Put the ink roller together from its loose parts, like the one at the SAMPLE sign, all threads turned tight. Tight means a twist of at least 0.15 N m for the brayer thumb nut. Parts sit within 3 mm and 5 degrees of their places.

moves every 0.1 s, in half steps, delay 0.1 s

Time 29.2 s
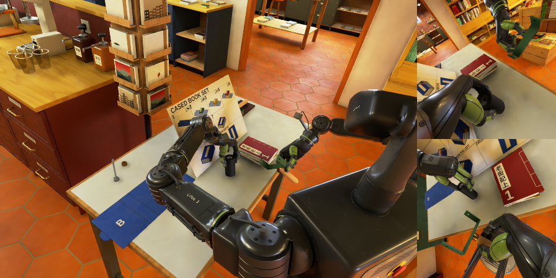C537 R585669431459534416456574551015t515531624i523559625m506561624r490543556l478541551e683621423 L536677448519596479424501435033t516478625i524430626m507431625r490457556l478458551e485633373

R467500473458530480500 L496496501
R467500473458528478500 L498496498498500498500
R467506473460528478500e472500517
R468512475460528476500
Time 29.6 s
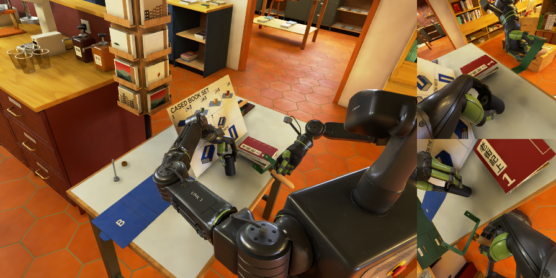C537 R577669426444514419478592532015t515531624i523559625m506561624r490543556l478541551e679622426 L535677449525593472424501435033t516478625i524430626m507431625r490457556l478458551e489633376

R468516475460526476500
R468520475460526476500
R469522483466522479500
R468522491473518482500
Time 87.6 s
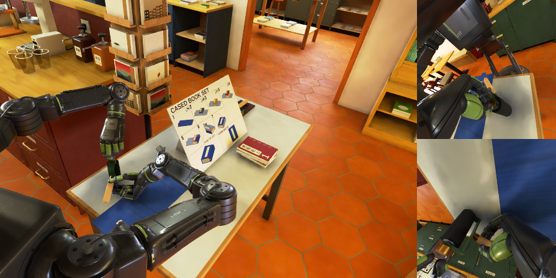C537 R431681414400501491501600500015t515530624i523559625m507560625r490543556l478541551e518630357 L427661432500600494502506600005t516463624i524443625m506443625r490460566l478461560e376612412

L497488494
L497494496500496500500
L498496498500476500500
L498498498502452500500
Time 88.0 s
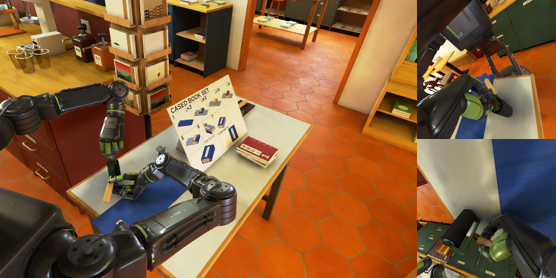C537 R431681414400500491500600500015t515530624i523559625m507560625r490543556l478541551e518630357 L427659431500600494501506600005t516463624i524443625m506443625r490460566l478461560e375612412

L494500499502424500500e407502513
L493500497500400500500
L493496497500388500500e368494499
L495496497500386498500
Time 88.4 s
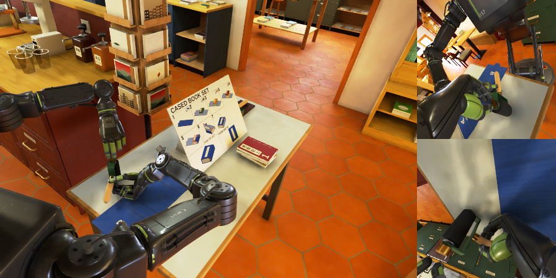C537 R431681414400500491500600500015t515530624i523559625m507560625r490543556l478541551e518630357 L426660431502600496451504587005t516463624i524443625m506443625r490460566l478461560e357612414

L497496496502392498500e392476481
L499498496502398498500
L499496496502412498500e444452479
L499496496500428498500e468442481
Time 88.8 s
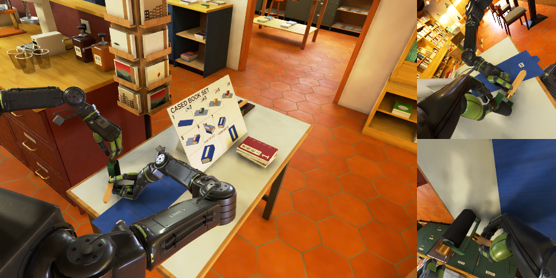C537 R431681414400501491501600500015t515530624i523559625m507560625r490543556l478541551e518630357 L426659431504600499403504525005t516463624i524443625m506443625r490460566l478461560e334607411

L500496498500438498500e491432483
L500498498500440498500
L501498496500442500500
Rt502530488m499487493 L501498496500442500500e519462493
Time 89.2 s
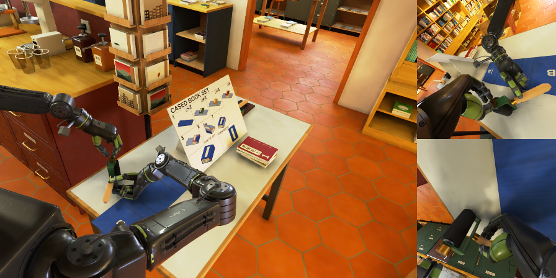C537 R431681414400501491501600500015t515530624i523559625m507560625r490543556l478541551e518630357 L426659431505600501403505476005t516463624i524443625m506443625r490460566l478461560e330593407

L501498496500444500500e509500503
L502498498500442500500e506530513
L502498500500426500500e522540521
L502498500502408500500
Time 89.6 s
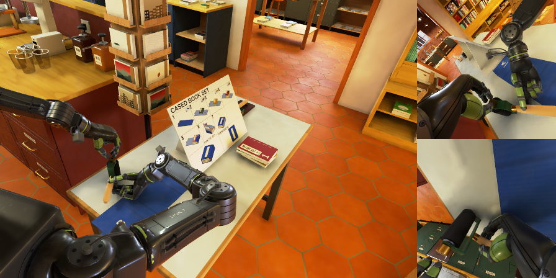C537 R431681414400501491501600500015t515530624i523559625m507560624r490543556l478541551e518631357 L426659430504600502418505443005t516463624i524443625m506443625r490460566l478461560e332591407

L504496497502396500500
L506496497502390500500
L504498497500388500500e618488505
L502498498500386500500e621484494
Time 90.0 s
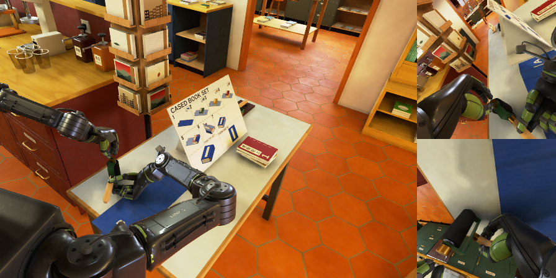C537 R431681414400501491501600500015t515530624i523559625m507560624r490543556l478541551e518630357 L426659430501600505473505404005t516463624i524443625m506443625r490460566l478461560e348593411

L500498498500386502500
L500500498500386502500e603512487
L500502498498386502500e597496476
L500502498500388500500e589502475
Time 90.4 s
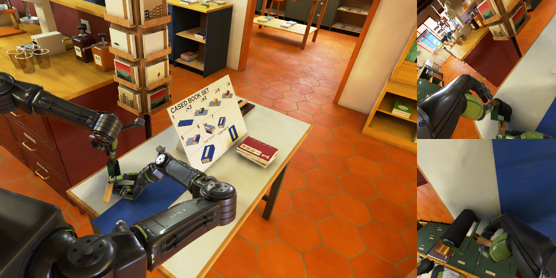C537 R431681414400500491500600500015t515530624i523559625m507560624r490543556l478541551e518631357 L427659431497600504562505422005t516463624i524443625m506443625r490460566l478461560e371592410

L502500500502406500500e559530488
L498504498500428500500
L496504499500458500500
L498502498500484500500
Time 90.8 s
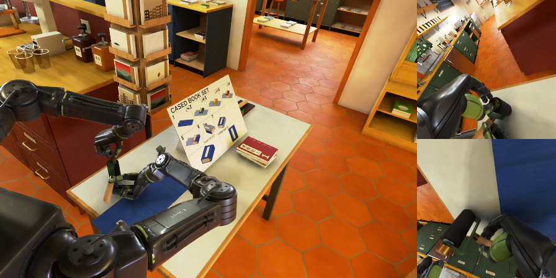C537 R431681414400500491500600500015t515530624i523559625m507560624r490543556l478541551e518630357 L427660431495600501598506481005t516463624i524443625m506443625r490460566l478461560e385596407

L498498498
L498498498500500498500
hold
hold
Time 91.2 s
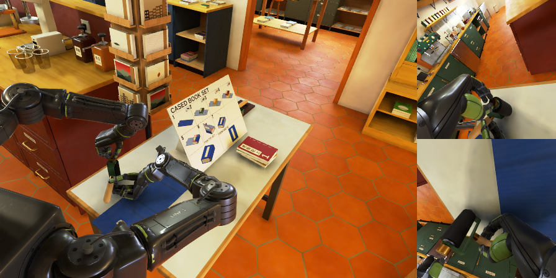C537 R431681414400501491501600500015t515530624i523559625m507560624r490543556l478541551e518630357 L427660431495600500599505489005t516463624i524443625m506443625r490460566l478461560e386598407

L498504500
L496510501e501516504
L498516498e501522504
L500516498e502518502
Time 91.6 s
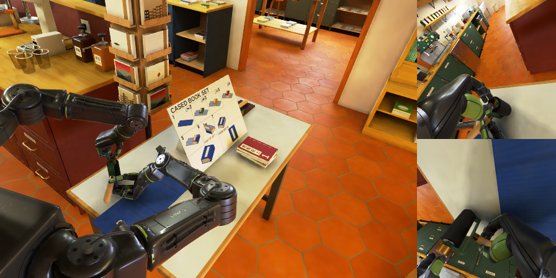C537 R431681414400500491500600500015t515530624i523559625m507560624r490543556l478541551e518630357 L427662431495600500599505489005t516463624i524443625m506443625r490460566l478461560e386599407

L500514498500516500500e499514504
L499514496500540500500i500499501e487494504
L499514496498570498500m500499501e469476507
L499514496498596498500t499501501e449468510
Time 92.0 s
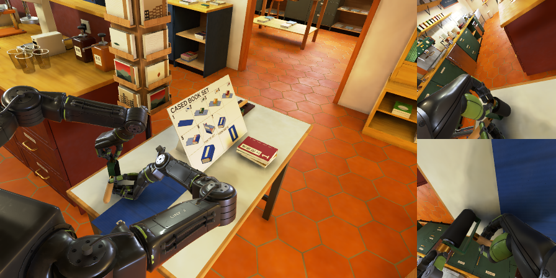C537 R431681414400501491500600500015t515530624i523559625m507560624r490543556l478541551e518631357 L427662431494600502597506476005t516463624i524443625m506444624r490460566l478461560e384599407

L497514494498612500500e433470513
L495514495498616500500i500498501m500498501e421470511
L495514495496614501500e409478511
L493514495496614501500i501497501m501498502e396488509
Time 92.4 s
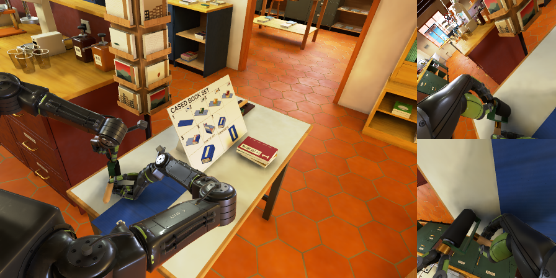C537 R431681414400500491500600500015t515530624i523559625m507560624r490543556l478541551e518631357 L427662431497600506553507416005t515464625i523444625m506444625r490460566l478461560e371591409

L493514495496614501500e387498504
L491514495498616502500m501497502e382508499
L491514495498610502500e392516493
L493514495496602501500i501496502e409514489
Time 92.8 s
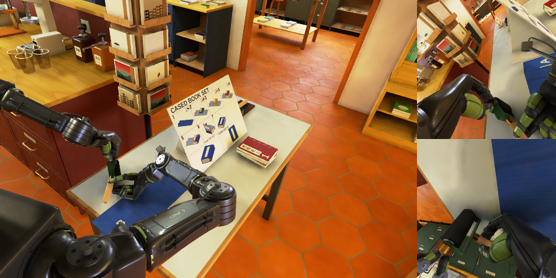C537 R431681414400501491501600500015t515530624i523559625m507560624r490543556l478541551e518631357 L427662431501600506473506404005t515464625i523444625m507444625r490460566l478461560e348589410

Ri498486495 L493516495496590501500m500496502e435510488
L493516497498574502500
L493514497498560502500i501498500m500496502
L493514497498554500500t500500499m500496502
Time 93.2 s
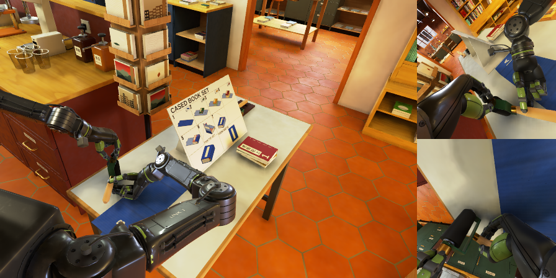C537 R431681414400501491501600500015t515530624i523559625m507560624r490543556l478541551e518630357 L426662431504600504420506441006t515464625i524442626m507444625r490460566l478461560e334589407

L494514499498554500500i500499499e487534506
L496514499498556502500e488556512
L496514499498556502500i500501499m500495503
L495512497496558501500i500502500m500494504
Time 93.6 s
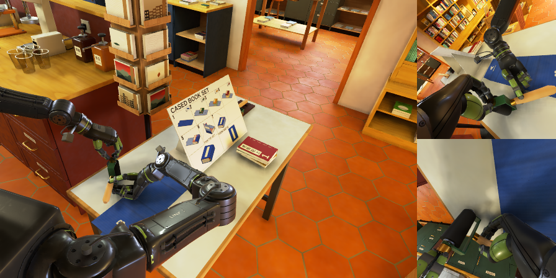C537 R431681414400501491501600500015t515530624i523559625m507560624r490543556l478541551e518631357 L426663431505600502403506477007t515464624i524440626m506444624r490460566l478461560e330595408

L495512497496560501500
L498512498498576502500i499502500m501493504
L498514498498592502500t500500501i499503500e564550522
L500514498498604502500i499503499m501492504e595538523
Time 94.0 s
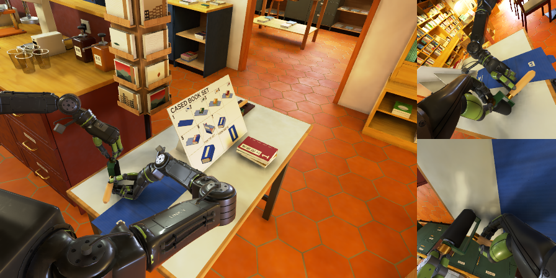C537 R431681414400501491501600500015t515530624i523559625m507560624r490543556l478541551e518631357 L426663432506600500403505523006t515464624i524440626m506445624r490460566l478461560e333608411

L500514498498610502500i500503499e614532518
L500514498498614502500i500503499m501492505e633524509
L500514498498614502500e648510498
L500512498501600504500m501491505
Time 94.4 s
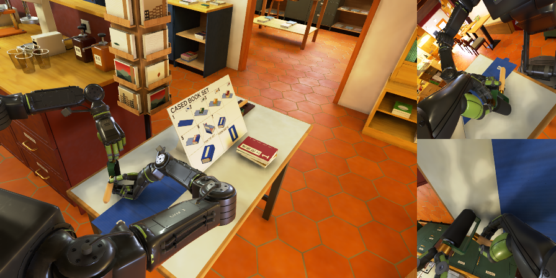C537 R431681414400501491501600500015t515530624i523559625m507560624r490543556l478541551e518630357 L426663432504600496447506585006t515464625i524442626m506444624r490460566l478461560e355613414

L500512498501574504500t500499499
L497512496500546502500m500489505
Li499502499
Lm500488506
